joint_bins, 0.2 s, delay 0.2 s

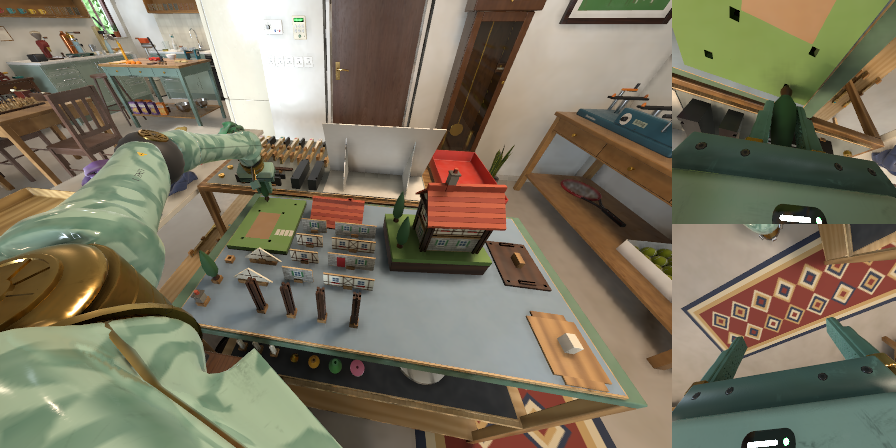R joints 50 133 -51 131 -91 84 -128, 230 -489 244, 1 -1 -100, 95 33 0, 110. L joints 100 67 -120 48 118 -59 37, 513 698 83, 27 23 -94, -65 76 0, 28. Torso joints 317. Base. Head 39 42. Camera 139 53 540, 58 47 -67, 63 -77 0

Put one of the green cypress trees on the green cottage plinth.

128 128 128 128 128 128 128 255 125 127 129 127 129 130 127 0 128 128 128 128 128 128
